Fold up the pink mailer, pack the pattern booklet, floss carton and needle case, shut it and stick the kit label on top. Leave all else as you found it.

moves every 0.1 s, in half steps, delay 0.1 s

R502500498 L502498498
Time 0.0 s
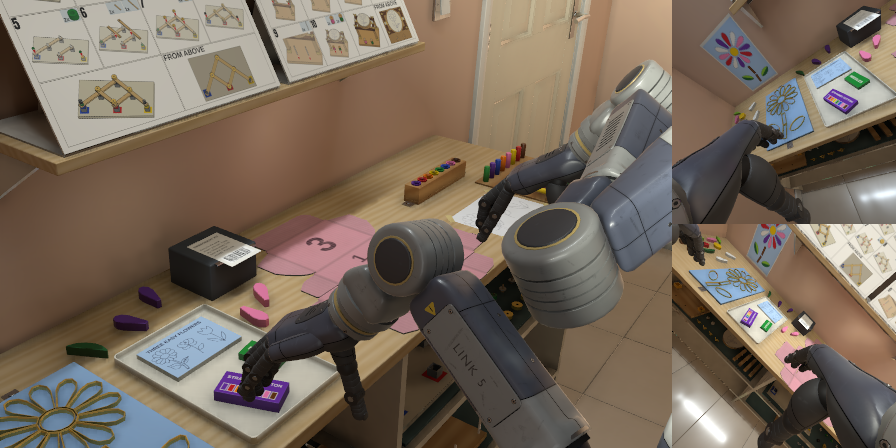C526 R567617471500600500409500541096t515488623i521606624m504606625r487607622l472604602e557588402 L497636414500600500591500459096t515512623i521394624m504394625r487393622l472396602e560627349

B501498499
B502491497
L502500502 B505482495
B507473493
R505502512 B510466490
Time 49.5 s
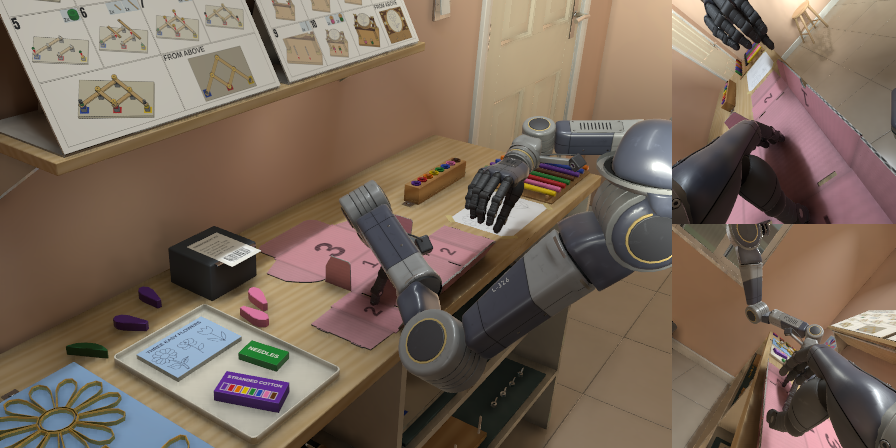C526 R578656566466582454452442434051t515514624i521579626m504580625r488580622l472582609e680626603 L531681547491599509441502420096t515509622i521399625m504393626r488394622l472396602e540650454

hold
Li499509502
Li499510503m506503502
hold
Li500510502
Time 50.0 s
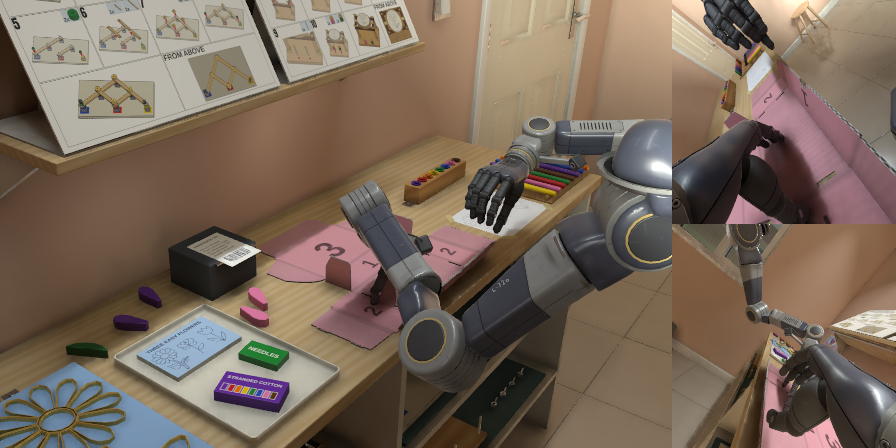C526 R578656566466582454452442434051t515514624i521579626m504580625r488580622l472582609e680626603 L531681547491599509440501420096t515509622i520400626m505392625r488394622l472396602e540650454

Lm504504502
Li500507501m504504502
Li500507501
Lt500499501m503504502
Li501507502m503505502
Li501508502
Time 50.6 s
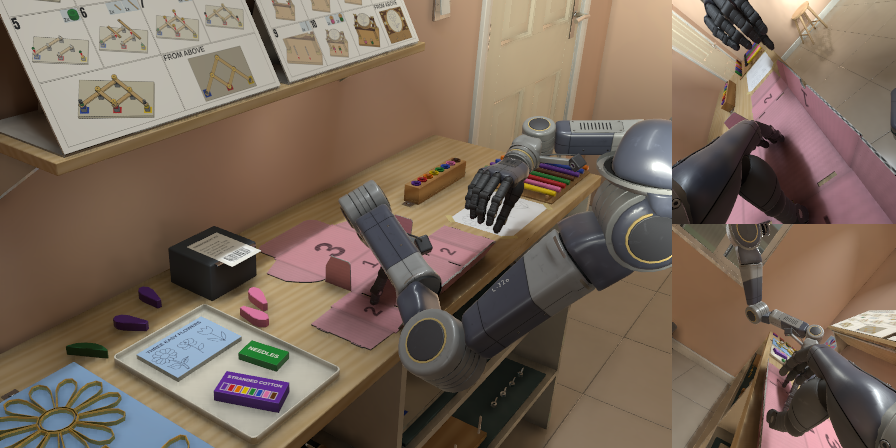C526 R578656566466582454452442434051t515514624i521579626m504580625r488580622l472582609e680626603 L531681547491599509440502420096t514509623i520400625m505393625r488394622l472396602e540650454

Li501508502
Lt501499500
R500502500 Lm502505502
R509520511500496500500 Lm502505501
R521546523498492500500
R519562523498494498500e497524490 Lm501505501
R507566516500496498500e490520493
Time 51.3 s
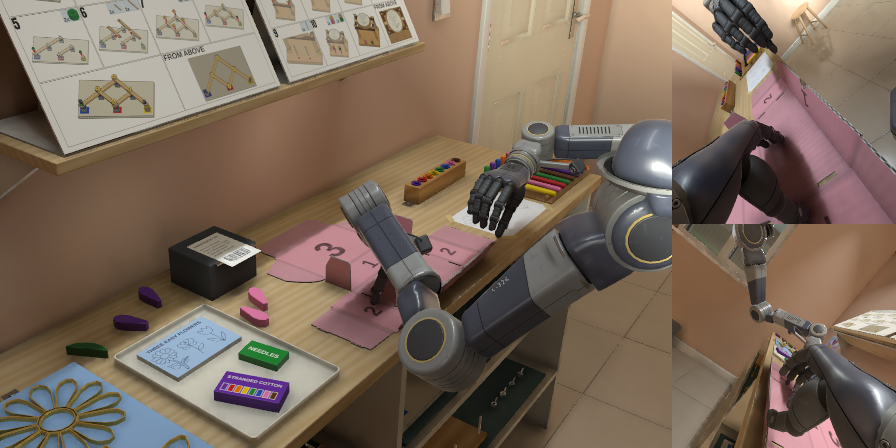C526 R581665569468581452454442433051t515514624i521579626m504580625r488580622l472582609e680630601 L531681547491599509440501420096t515509623i520400626m505393625r488394622l472396602e540649454

R487538517502500500500e480510501 Lt502499500
R467500524500504500500e471496510 Li502508501
R453480523500508498500 Li503508502
R445476513500510498500
R444482499498512498500e468514500 Li503509502
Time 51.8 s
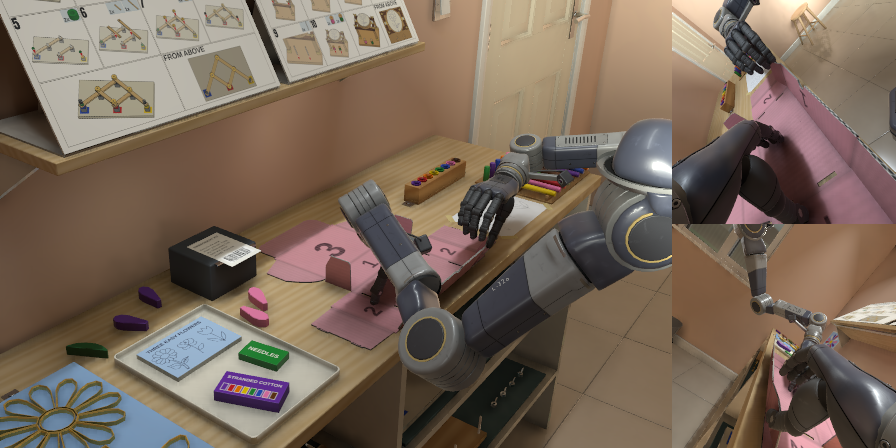C526 R574667574467582453452442434051t516513624i521579626m504580625r488580622l472582609e673630603 L531681547491599509440501420096t515509622i520400626m505393625r488394622l472396602e540649454

R445490487496512494500e466516498 Lm501506502
R447500475494512492500t499502500e466508502 Lt502499501i503509502
R452512465495512490500
R462522458495512490500 Lt503499501i504509502
R475528454494512492500t499502500 Lt503499500m500505501
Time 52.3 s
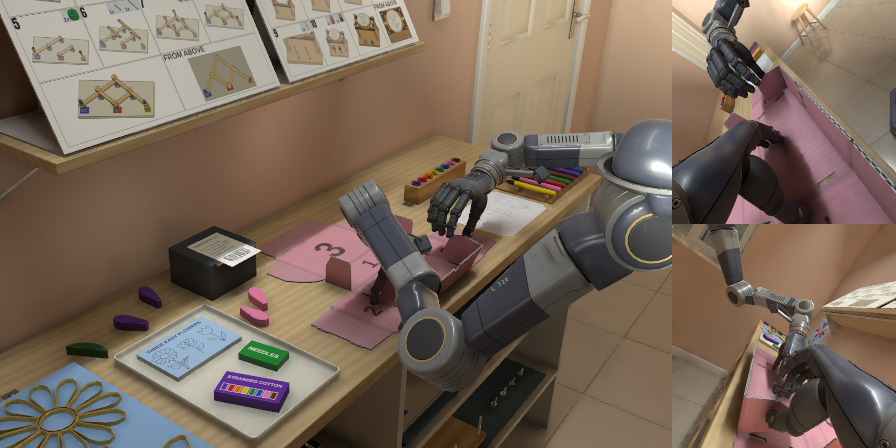C526 R560667568468582453440444443051t515514624i521579626m504580625r488580622l472582609e664633603 L531681547491599509440502420096t515509623i520400626m505394625r488394622l472396602e539650454

R489528457496508494500
R502524464e504508494
R502506500e504496500
R499486544504502502500e502488506 Li504509502m499506501
R516478561508500504500t501500500e520484507
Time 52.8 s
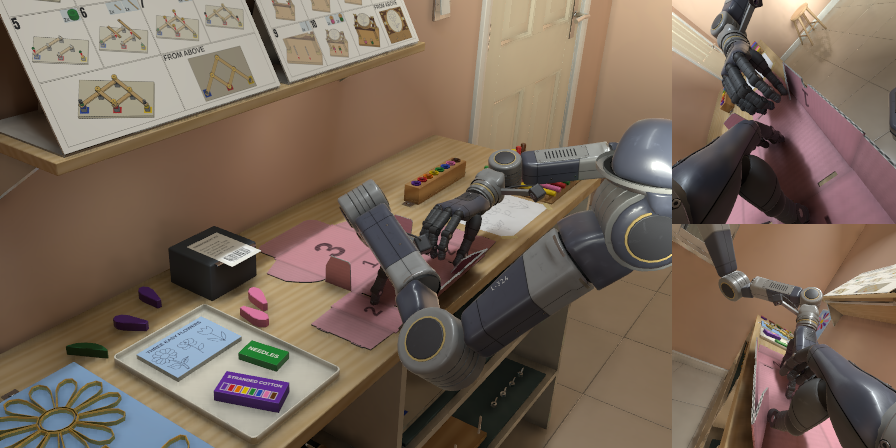C526 R558671563469583453436445446049t514515624i521579626m504580625r488580622l472582609e664634603 L531681547491599509440502420096t515509622i520400626m505393625r488394622l472396602e540649454

R541476557512500505500t501499500e544478507
R550458527518504501500e560460510
R546438495524508495500e557430517 Li505509502
R504450502533500486500e492398536
R450476533543488477500e409384543
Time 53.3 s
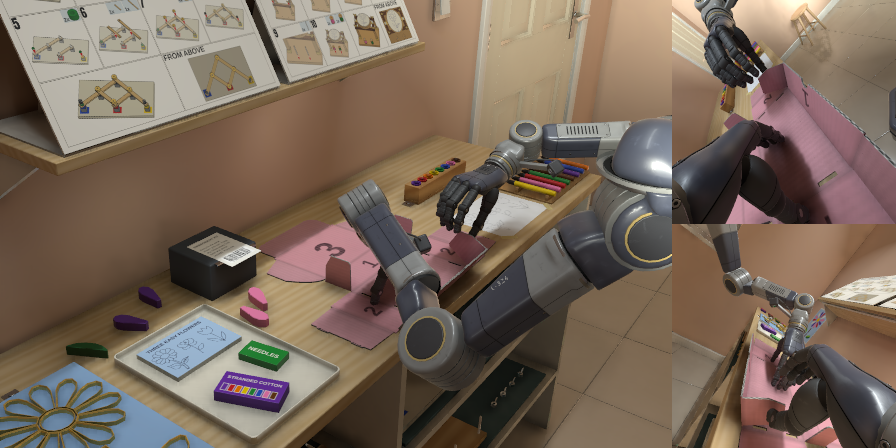C526 R567659573470591473433459438050t515515624i521579626m504580625r488580622l472582609e673618608 L531681547491599509440501420096t516509622i520400626m504394625r488394622l472396602e540649454

R410496557548482473500e358398528 Lm499505501
R398506564548478473500e340416502
R400510566548476473500e337438478 Lm499504501
R404512564546478473500e342458455 Li505509502m499504502
R429528548535484480500e379484453 Lm499503502
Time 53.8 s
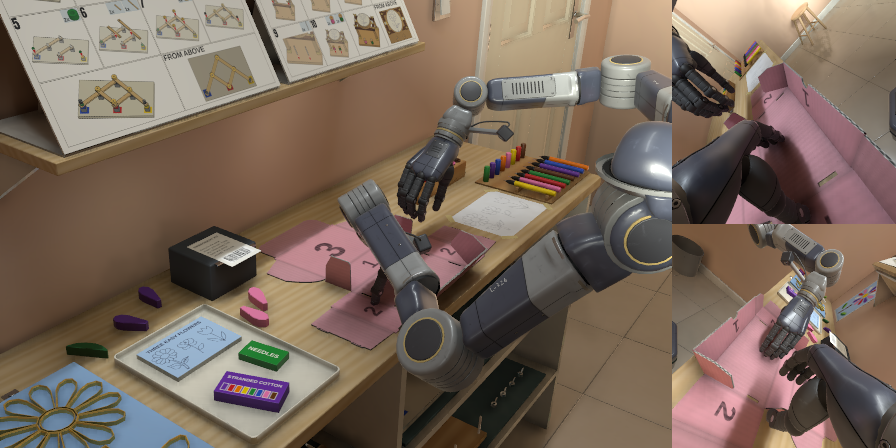C526 R542660592498599513444510418050t515515624i521579626m504580625r488580622l472582609e631597606 L531681547491599508440501420096t517509623i521400626m504395625r488394622l472396602e540649454

R460548528523490489500e430510466 Lt501499500
R483554515510496495500e465520480
R496550506504498498500e485526491 Lt501499500m499502501
R500534500e496522498
R500512500e500510500 Lt500499500
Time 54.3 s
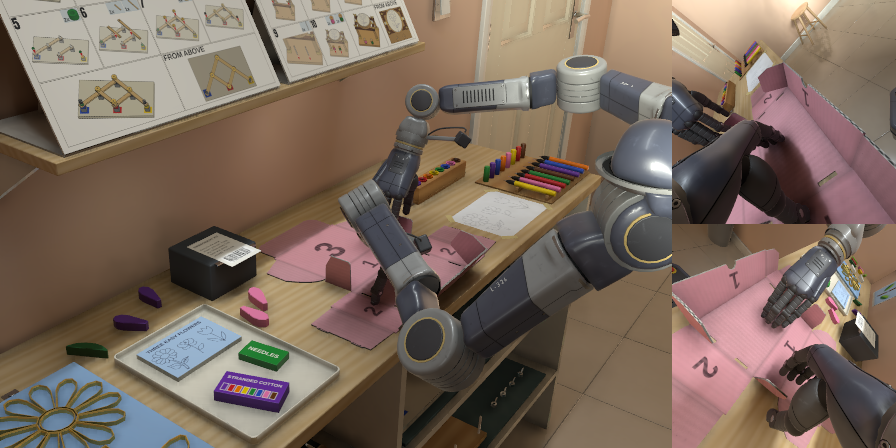C526 R537671596503597524449522417050t515515624i521579626m504580625r488580622l472582609e620601601 L531681547491599509440501420096t516509622i521400626m504395625r488394622l472396602e539650454

hold
hold
Lm499501501
hold
R500502500 Li505510502
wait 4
Lm500500501
Li506510502
hold
Rt501503500i500497500m500503500r500504500l500503500
Rt502518500i501491501m500516500r500517499l502507499
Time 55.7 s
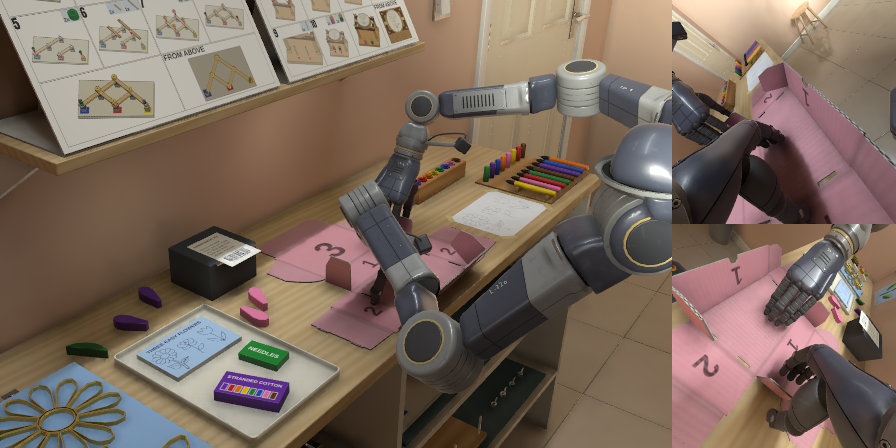C526 R537672596502597524449521417049t515516624i521578626m504581625r488582622l472584609e620602601 L531681547491599508440501420096t516509622i521399625m504394625r488394622l472396602e539650454

Rt503526498i501483497m500518501l502513496 Li505510502
Rt503526497i501483496m500518500r500513500l501513496 Lm499499501
Rt503522495i499483495m500514499r500507500l499510496
Rt502513497i499484494r500506500l499506498
Rt501510497i499485493r500506500l499505498
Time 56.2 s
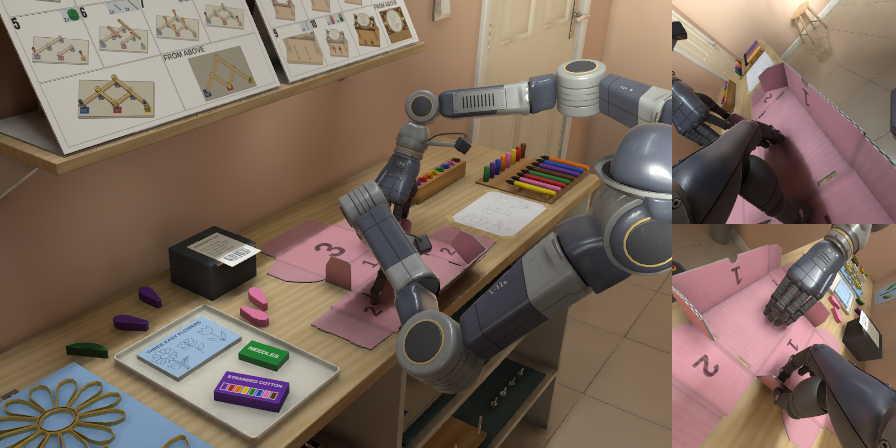C526 R537672596502597524449521417023t519544622i522558622m504605625r487601621l473599605e620602601 L531681547491599508440501420096t516509622i521399625m504394625r488394622l472396602e539650454

Rt501515494i499485493m500501500r500505500l499504498
Rt501517493i498485492r500504500l499503498 Lt499499500
Lm498499501
hold
hold
Li504510502
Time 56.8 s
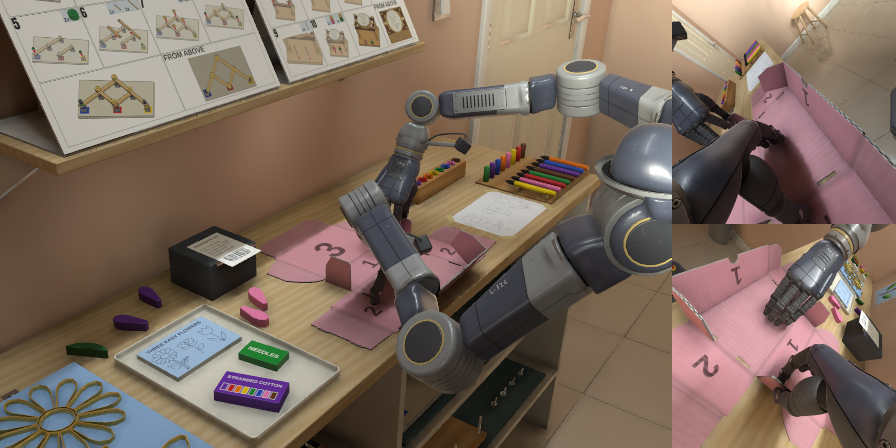C526 R537672596502597524449521417023t518544623i522557621m504606625r487607621l472601604e620602601 L531681547491599508440501420096t516509622i521399625m504394625r488394622l472396602e539650454

hold
R502500500 Lm498498502
R510494493504500502500
R519486485508500502500
R525486481508500502500
R527488478508500502500 Lm499498501
R530492474508498502500
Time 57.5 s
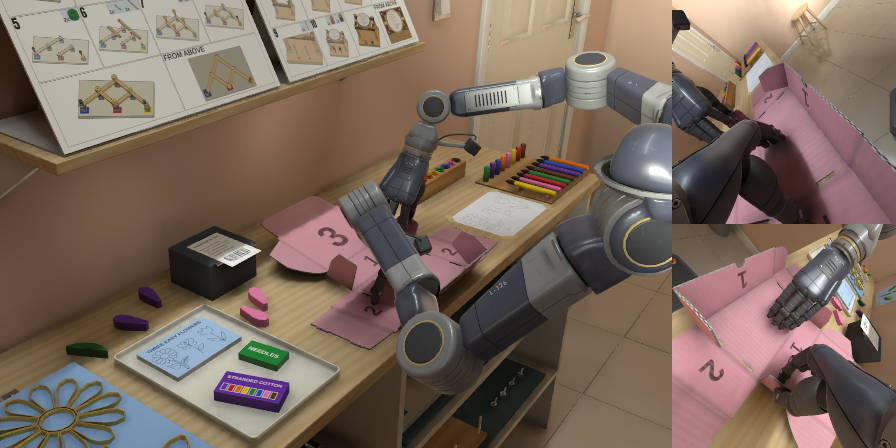C526 R541670593500595530448526418023t517544623i522557621m504606625r487607621l472601604e627597604 L531681547491599509439502420096t515508622i523399625m504394626r488394622l472396602e539651454

R530496472508498502500e520470507 Li501510502
R530500470510498503500e518470505 Lt501500500
R528504472510498503500e520478505 Lm498498500
R519504481e510490503 Li500510502
R509502488500500500500e502496500 Lt502500500
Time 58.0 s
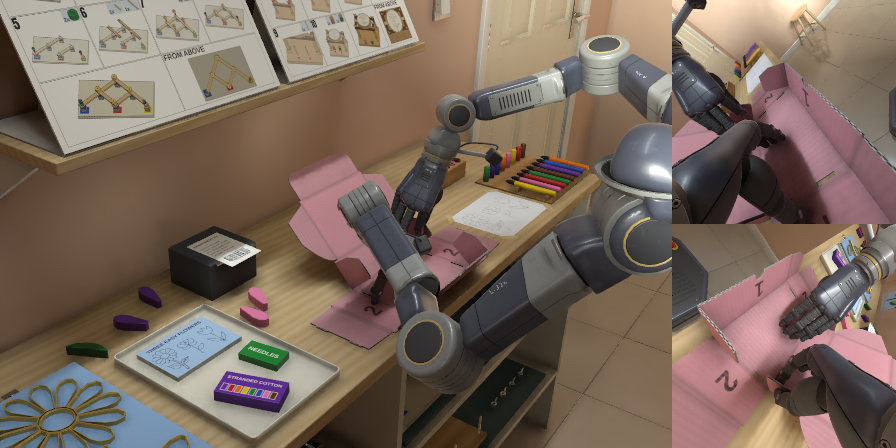C526 R547670588496592538448531421024t517543623i522557621m504606625r487607621l472601604e632591606 L531681547492599509439502421096t515508622i523399625m504394626r488394622l472396602e539650454

Li500510502
Li500510502
Lt503500501
Li499510502
Lm500498500
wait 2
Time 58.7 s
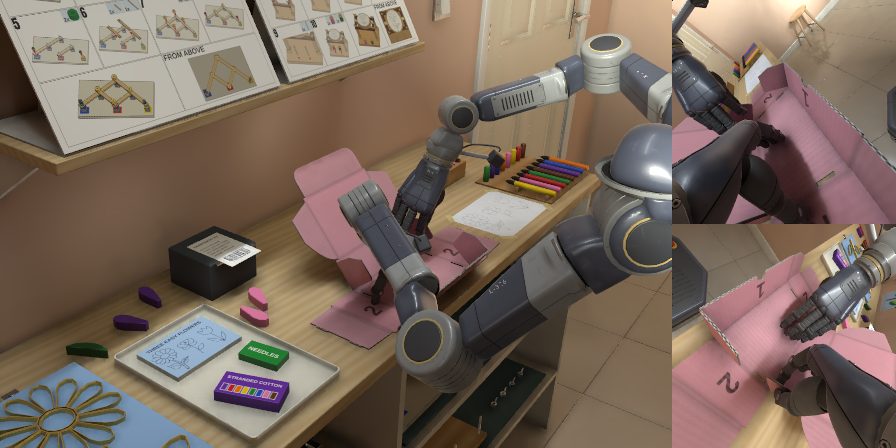C526 R547670587496592538447531421024t517543623i522556621m504606625r487607621l472601604e632591606 L531681547492599508439501421096t515508623i522399625m503393625r488394622l472396602e539650454

Li499510502
Lt504501500
Li498510502
R504500494
R515504489500500502500 Lm501499500
R525508483502502506500 Li498509502
R527512480502500508500 Lm502499500
R527518480502498508500
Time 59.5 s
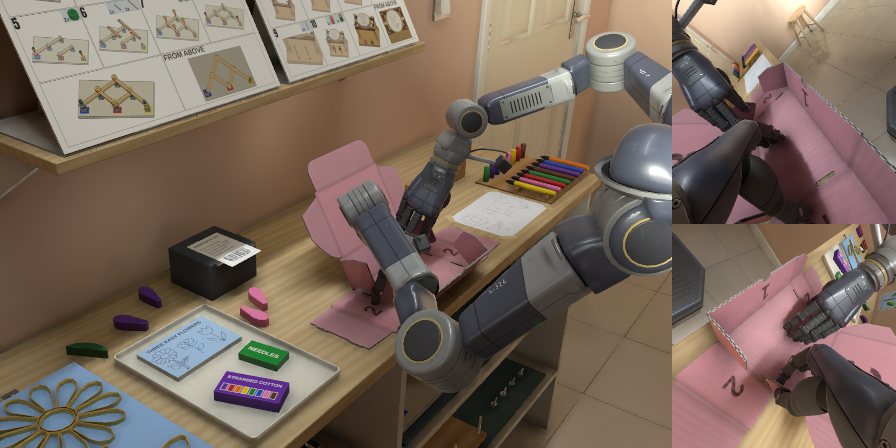C526 R551671585492591540445529422024t516543623i522556621m504606625r487607621l472602604e636590607 L532681547492599508438501421096t516509623i521398625m504392625r488394622l472396602e539650454

R525524481501496510500
R519528483501496510500e516502505
R517530485500496508500e510500503 Lm501502501
R513530487500498506500e506506502
R508528492500498504500
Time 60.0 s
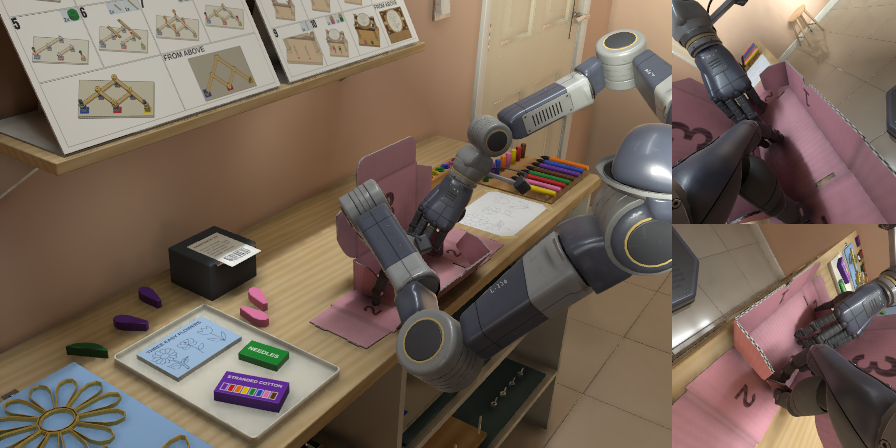C526 R555677582483589541444525421024t517543623i522556620m504606625r487607621l472602604e640590608 L532681547491599508438501421096t517509623i520398625m504392625r488394622l472396602e539650454

R504522494 Lm501503501
R504520496
Rm501502500 Lm501504501
R504520498m501504500 Li500510502
Rm502505500
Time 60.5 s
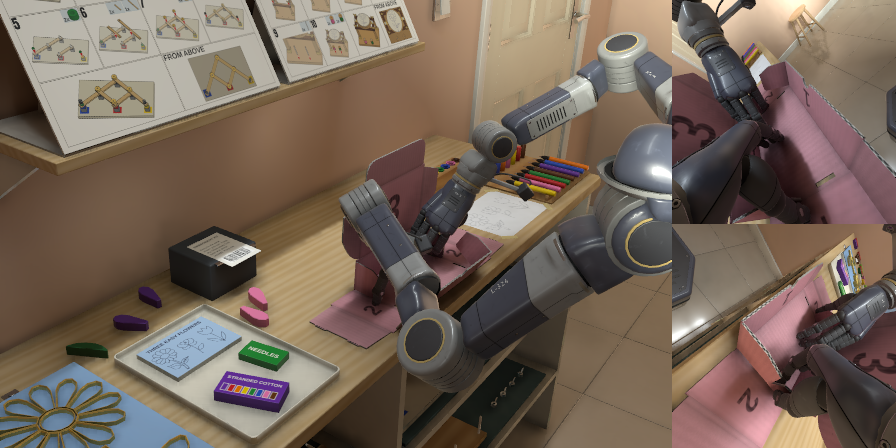C526 R555678582480589541444524421023t517541624i521554619m504605625r487607621l472602603e641591609 L532681547491599508439501421096t516510623i520398625m504392625r488394622l472396602e539650455

Rm502506500 Lm501505502
hold
hold
Lm500506501
hold
hold
Lm500506502
Li501510502
Lm500507502
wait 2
Lm500507502
L496524494t500485504i501512502m500510501r500507500l500504503
L495494490t499480502i501514500m500514500r500512500l500508504
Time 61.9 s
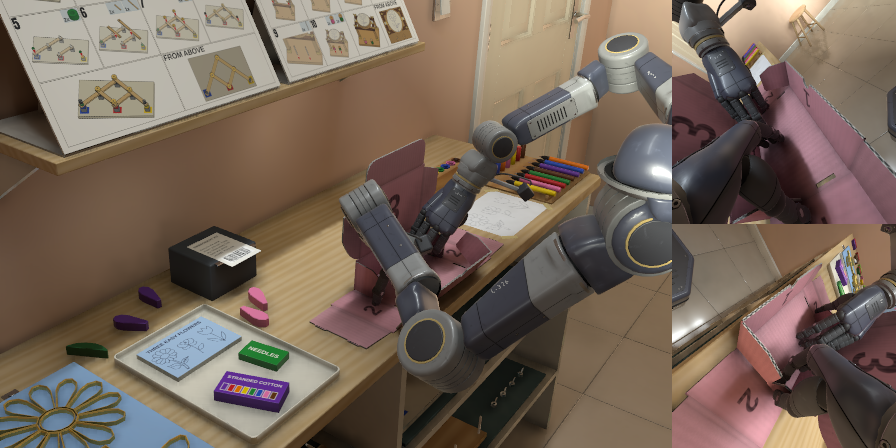C526 R555678582480589540443523421023t517541624i521554620m504605625r487607621l472603603e641591609 L532681547491599508439501421096t516509623i520399625m504392625r488395622l472396603e539650454

L495460484t499494501i501513500r500512500l500508504
Rm500502500 L501426480496500500500t498503500i500510500m500511500r500512500l500510504
Rm500503500 L512414467509502488500i500509500m500512500r500512500l500513502
Rm500504499 L523428445524504473500i500505500m500512500r500512500l500506501e519518451
Rm500506499 L530450428536506460500t500501500i500503500m500510500r500505500e546546437
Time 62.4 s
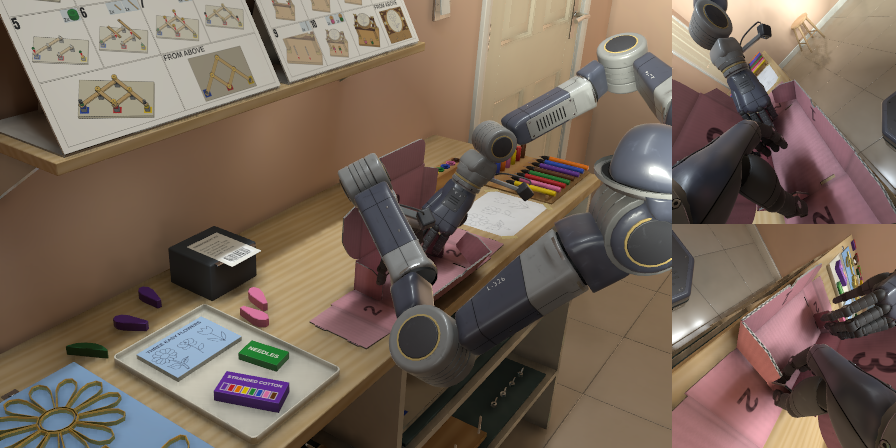C526 R555678582480589540444523421023t517541624i521554619m504605625r487607621l472603603e642591609 L534664539500599513438511422073t515504625i521418626m504415625r488416622l473416610e538649449

Rm500507499 L531464422541508454500t500502500i500503500r500505500l499502499
Rm500509499 L531482422539508456500t500489501i500507499m500502499
L532508428532506462500t500500499i500501500m500501500r500502500l500501500
L530534442524504471500t500493499i500499500l500500501
L518558465513502485500t500494498i500498500l500500501
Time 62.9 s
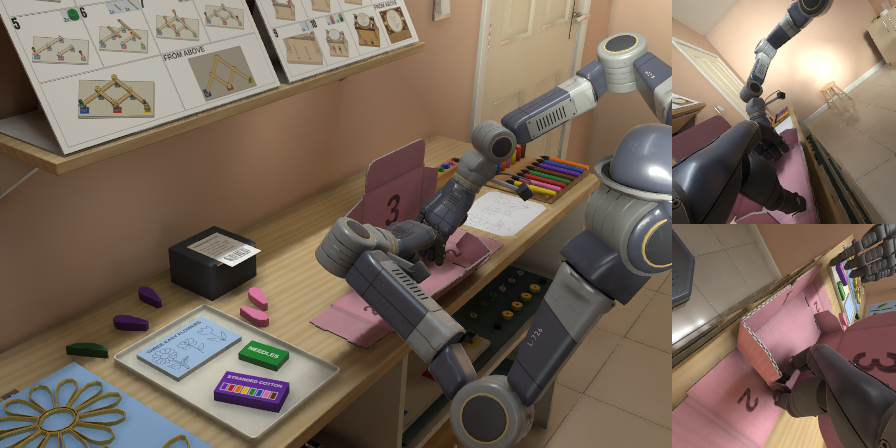C526 R555678582480589540444523421024t517541624i521554619m503606625r487607621l472603603e642591609 L544661520535583543446556436065t515500625i521421626m504420625r488420622l472417609e560665438

L501556490t500490500l500501500
L479524513500498500500t500489500
L464492528498494500500t501484499i500509499m500504499
L466480538498490500500t502470495i499516497m500509498
L475480545498488500500t499498500i500498500m500499500e469482508
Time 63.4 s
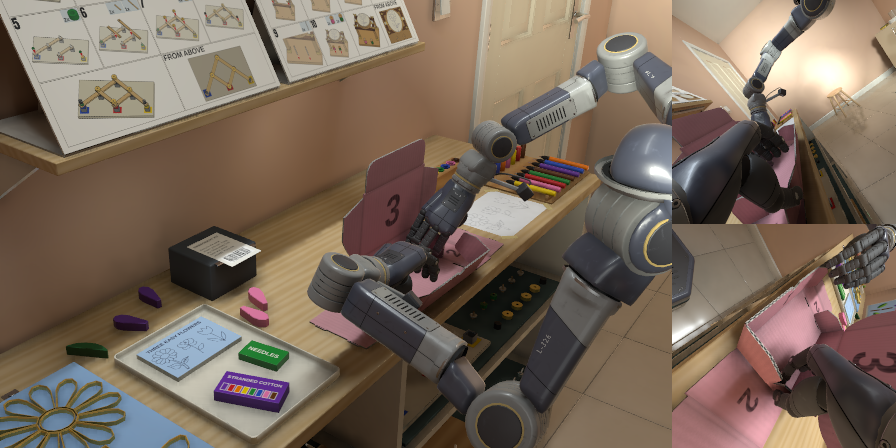C526 R555678582480589540444523421024t517541624i521554619m503606625r487607621l472603603e642591609 L539666524535582545450557435039t517480624i521429624m504425624r488420622l472418609e558665440

L489486551496488496500t498506501
L501496554494488492500t497514502
L513508555494488492500t498508500
L523518551494488494500t498504500
L531526544492488492500
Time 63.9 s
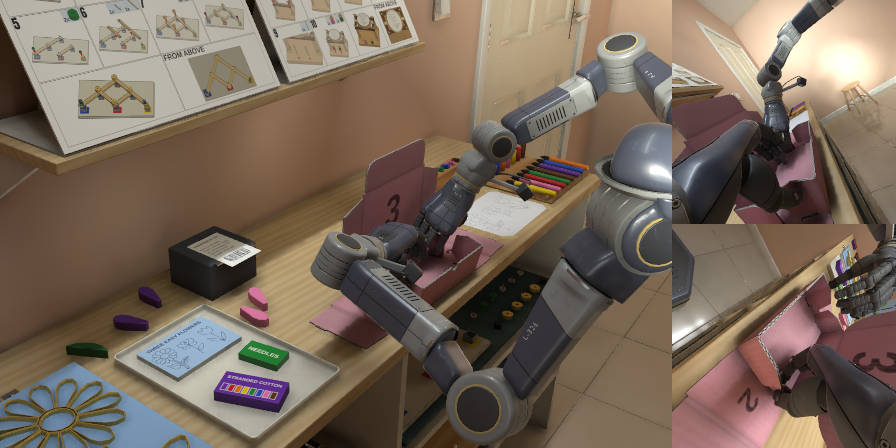C526 R555678582480589540444523421024t517541624i521554619m503606625r487607621l472603603e642591609 L540666538535582545462556427055t514490624i521421625m504421625r488420622l472418609e556664444

L536530530494490492500t499498500
L537528514496494496500t500497500
L520516503t501496500
L480496495t502496500
L453482483502500504500e466482492
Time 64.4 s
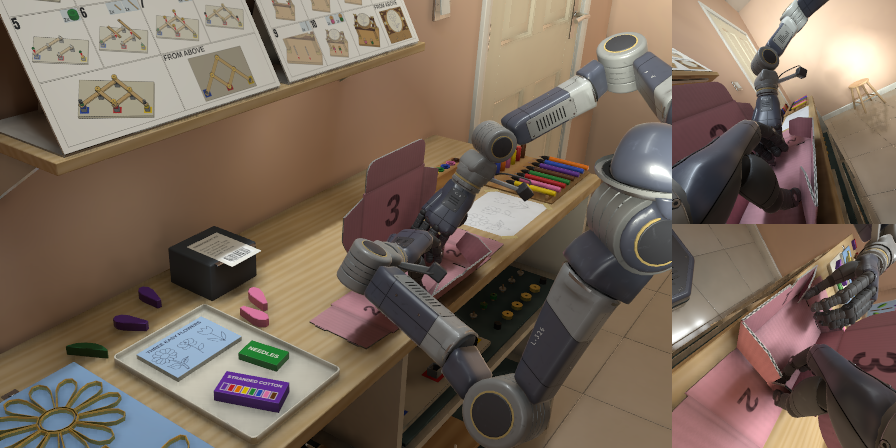C526 R555678582480589540444523421024t517541624i521554619m503607625r487607621l472603603e641591609 L544671542536583543467555423051t513487624i521421625m504421625r488420622l472418609e560666445

L450480463503500510500e475484482
L467478448501500514500t501499500
L497464446497496516500t501500500
L516454461493498516500
L514450497493510518500
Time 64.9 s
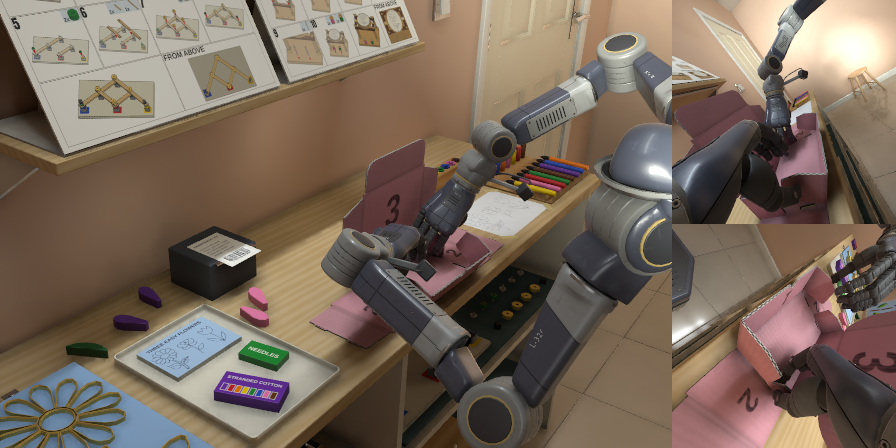C526 R555678582480589540444523421024t517541624i521554619m503607625r487607621l472603603e642591609 L539662531525587543462549422050t515486624i521421625m504421625r488420622l472418609e558665440

L500456528495520520500
L485476545497528514500
L477494543500526508500
L487498523
hold
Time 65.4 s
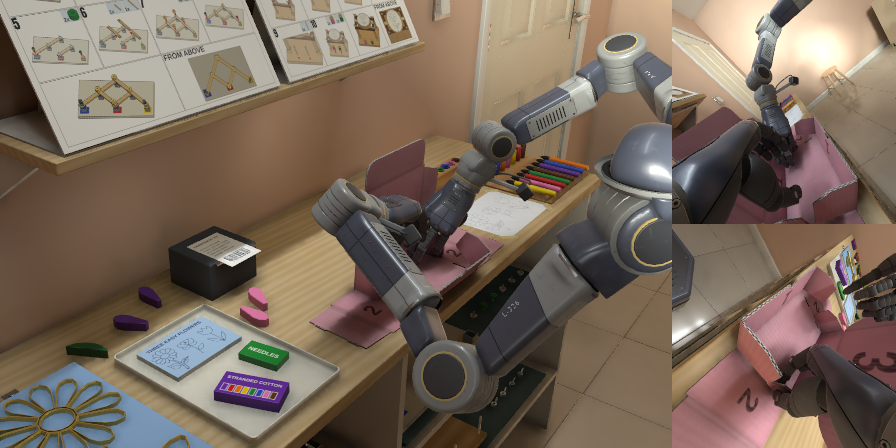C526 R555678582480589540444523421024t517541624i521554619m503607625r487607621l472603603e642591609 L536656539522591536442542430050t515486624i521421625m504421625r488420622l472418609e543654447

L500500498502500500500
hold
hold
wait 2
L498502500
hold
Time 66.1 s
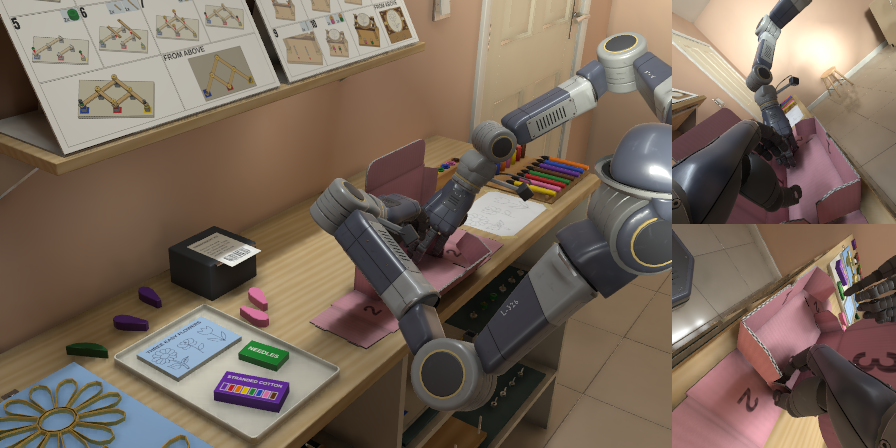C526 R555678582480589540444523421024t517541624i521554619m503607625r487607621l472603603e642591609 L536656539522590537442543431050t515486624i521421625m504421625r488420622l472418609e543654447

hold
Lt505506500i500495500m500495500r500494500l501498500
Lt516521500i500489501m500483501r500483500l502491498
Li500487500m500482501r500483499l501485496
L500502500t516515498i500489500m500482500r500484499l499485495
Lt518505496i500490499m500482498r500489499l498489496
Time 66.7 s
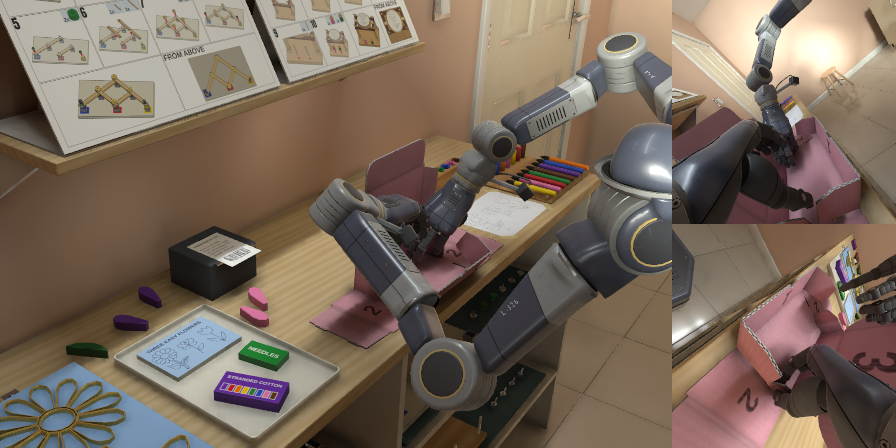C526 R555678582480589540444523421024t517541624i521554619m503607625r487607621l472603603e642591609 L536656539522590537442543431084t530505625i521409626m504404626r488404621l474406607e543654447

Lt518502496m500485498r500492499l498492496
Lt517500495i500493499m500489498r500493499l499495497
Lt516499494i500495499r499494500l499496498
Lt516499494i500495499l500499500
Li500496499m500499500r500498500l500499500
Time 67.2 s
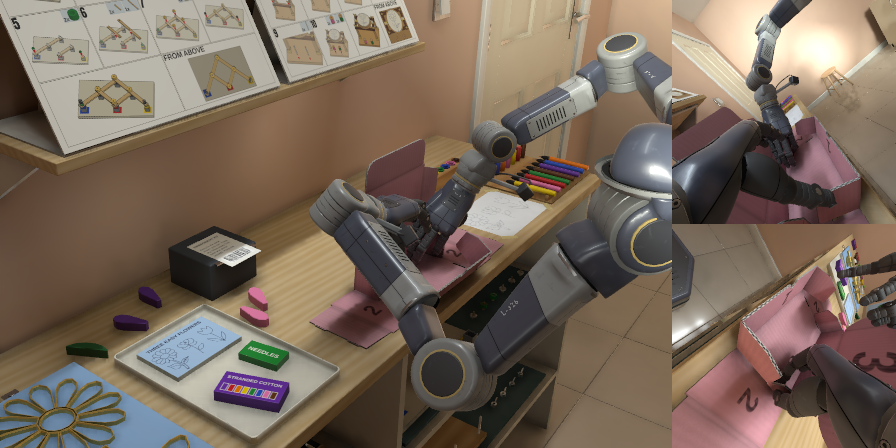C526 R555678582480589540444523421024t517541624i521554619m503607625r487607621l472603603e642591609 L536656539522590537442543431096t556507618i521398624m504386624r487390620l471395602e543654447

Lt508499497i500497499l500499499
Lt509498496i500497499
Lt510498495
L500510498t510498494
L502520496t510498493i500499500
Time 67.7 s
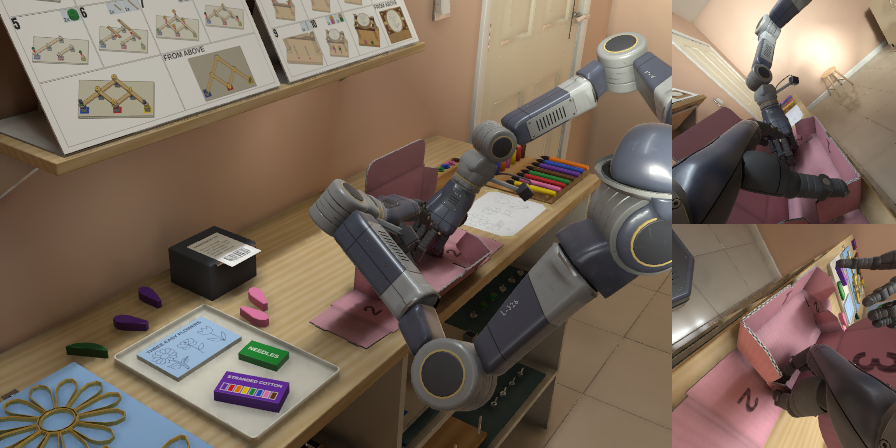C526 R555678582480589540444523421024t517541624i521554619m503607625r487607621l472603603e642591609 L536657539522590537442543431096t573505611i521393623m504385624r487389620l472397603e544655447

L504522496t510498493
L504522496t509499494i500499500
L502522496t507499495i500498499e506506492
L502522496t507498495i500497499
L504524498t508497493
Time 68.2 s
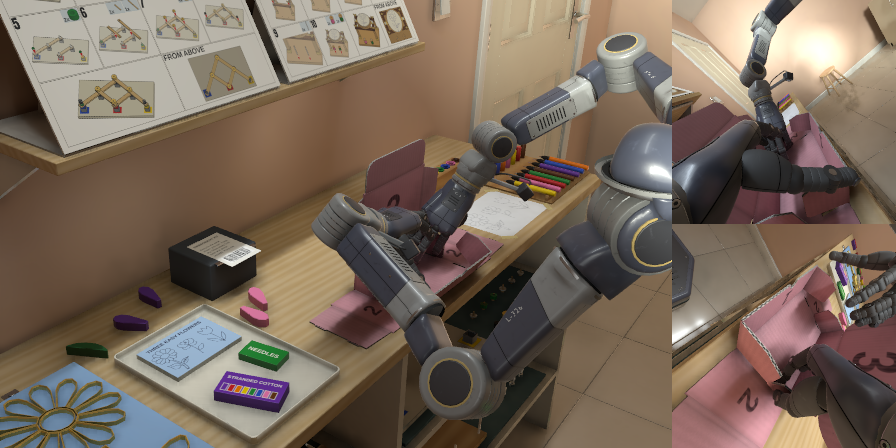C526 R555678582480589540444523421024t517541624i521554619m503607625r487607621l472603603e642591609 L536663538522590537442543431096t587503601i521391623m504385624r487389620l472397603e547657445

L504524498t509497492
L502524496t509496492
L502522496t509496491
L502522496t509495490
L502524496t509495489
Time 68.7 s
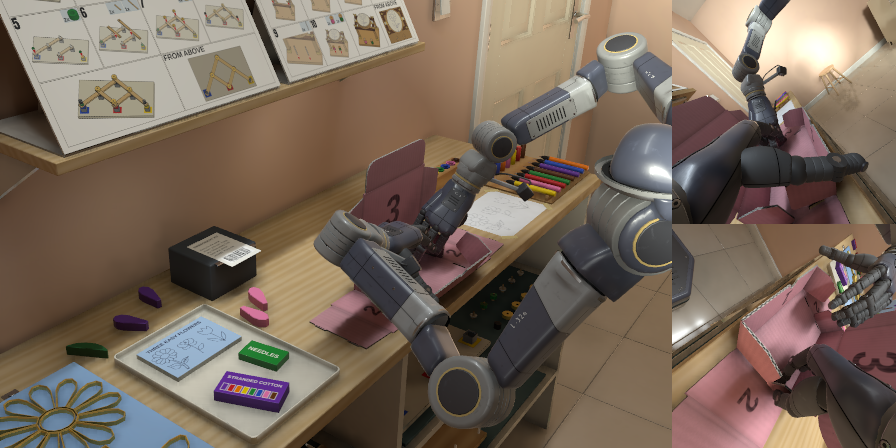C526 R555678582480589540444523421024t517541624i521554619m503607625r487607621l472603603e642591609 L537669538522590537442543431095t601497589i521389622m504385624r487389620l472397603e550660445

L504524496t508495488
L504522496t508495488
L502522496t507494487
L504522496t507494486
L504522496t506493486
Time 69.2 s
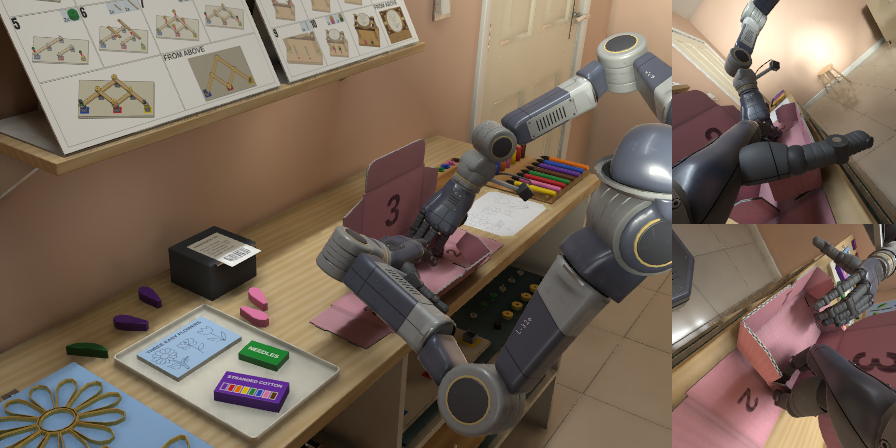C526 R555678582480589540444523421024t517541624i521554619m503607625r487607621l472603603e642591609 L538676537522590537442543431087t614488570i521389622m504385624r487389620l471394601e554663444

L502524496t505494487
L502524498t504494488
L502524498t503495489
L500524498t503495490
L500524498t502496492
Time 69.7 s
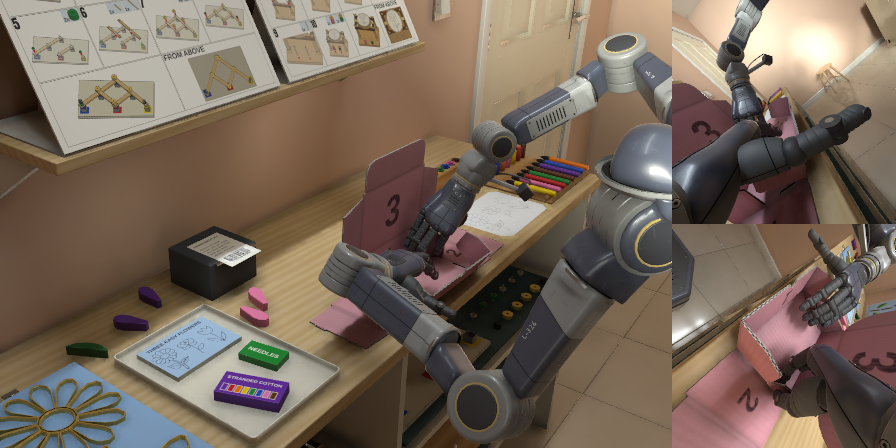C526 R555678582480589540444523421024t517541624i521554619m503607625r487607621l472603603e642591609 L539682536522590537442543431077t621479550i521389622m504385624r487389620l471394601e557664444

L500522502e500498498
L496518504
L490516507
L487518515
L485520517
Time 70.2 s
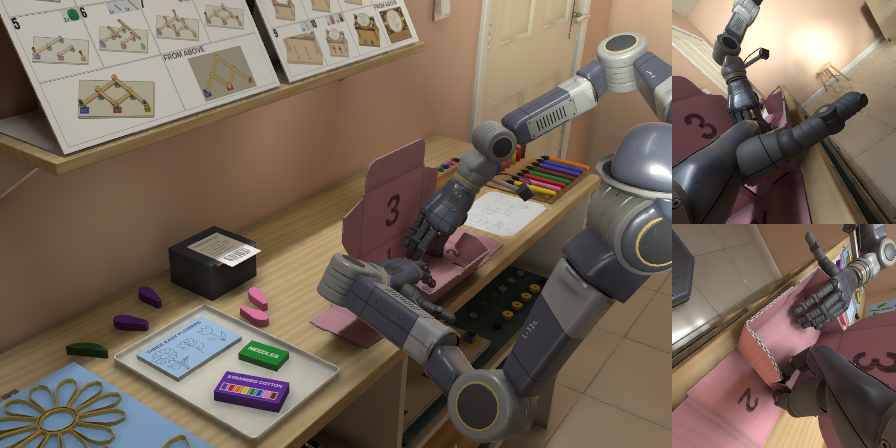C526 R555678582480589540443523421024t517541624i521554619m503607625r487607621l472603603e641591609 L537686537522590537442542430074t623476544i521389622m504385624r487389620l471394601e554663445

L487522517
L489522515
L491522513
L493518512
L493514510
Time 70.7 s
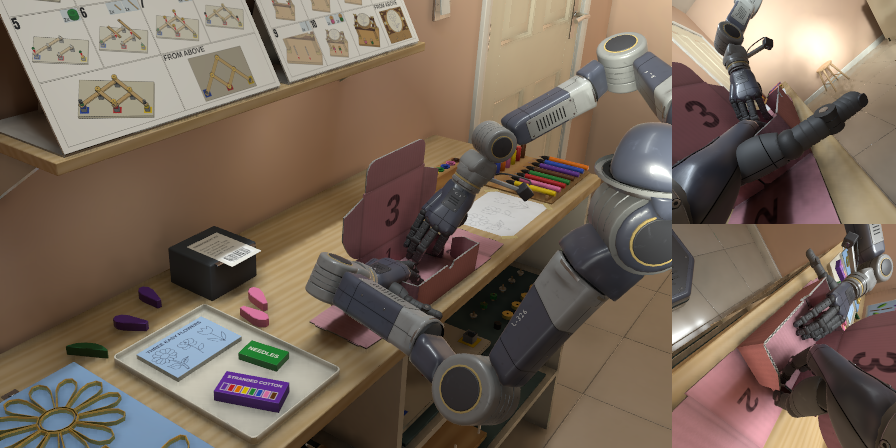C526 R555678582480589540444523421024t517541624i521554619m503607625r487607621l472603603e642591609 L533688542523590536442542430075t623476544i522388622m504385624r487389620l471394601e550661449

L496512508
Li499504502m499502501
Li499507503
Lm499503502
R506518496t499500499i500512505m501495500r500495500l500496502 Li498508503
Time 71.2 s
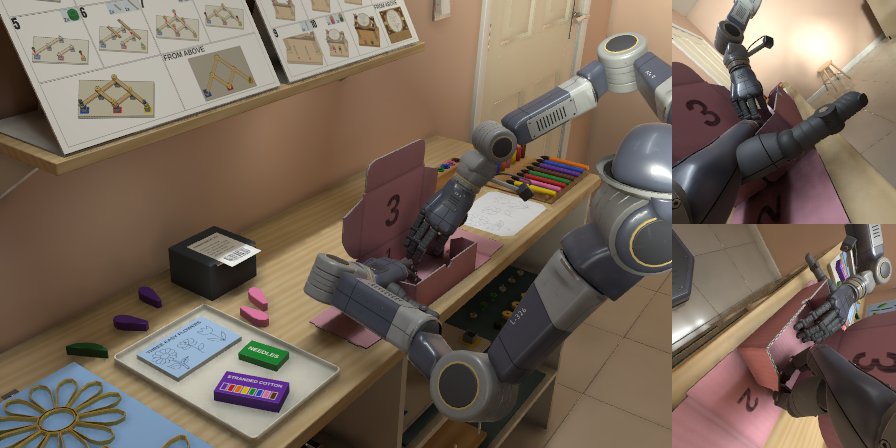C526 R555678582480589540443523421024t517541624i521554619m503607625r487607621l472603603e641591609 L533688543522590538442543431074t623476544i522389622m504385624r487389620l471394601e551661449

R506516496t498494501i500515506m501487501r500487500l500490505
R504510498l500490505
R506498500t499493501m503486501r500488500l500489503
R508482500m503487500r500488500l500489502
R508454494t500497500m501488500r500488500l500487501
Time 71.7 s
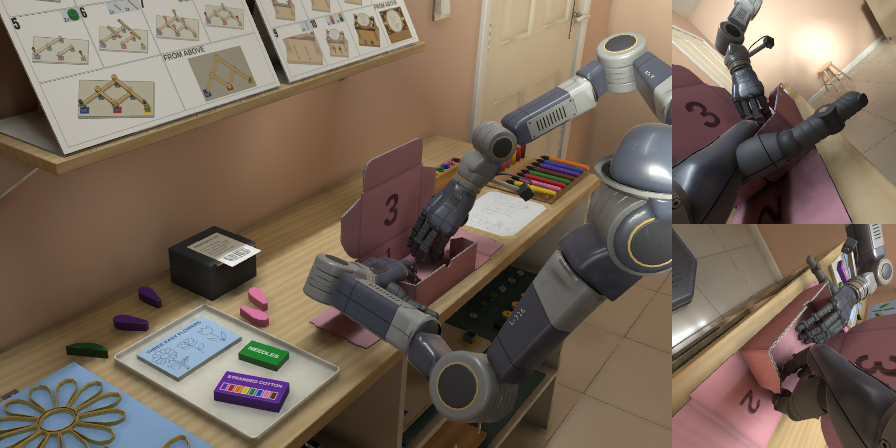C526 R556677581482590540444524421031t515534624i521568625m504591625r487589621l472586609e642590609 L533688543522590538441543432073t623476544i522390622m504386625r487389620l471394601e551661449

R513430491t500497500m500488500r500488500l500488500e522456497
R522422495492502500500t500497500m500488500r500488500l500489500e542464501
R530426506482502503500m500488500r500488500l500496500e571510512
R538454528466504506500t500493500m500496500r500494500l500497500e597572520
R547486547449506511500t500493500i500501500m500493500r500496500e609612513
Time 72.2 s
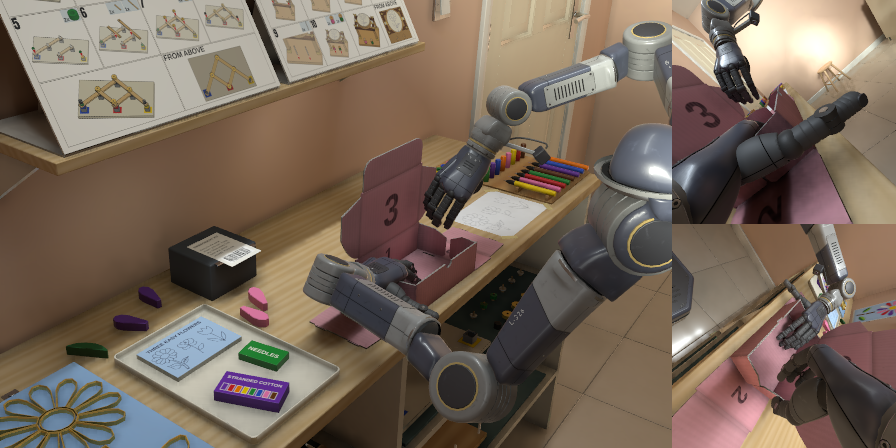C526 R563659582480594528442512419027t515530624i521568625m504574625r487571621l472573610e658590611 L533688543522590538441544432073t623476544i522390622m504386625r487389620l471394601e551661449

R549502557443508513500
R547508555443508513500
R541510549447506511500
R536510542455504509500e533570478
R523506525474504506500
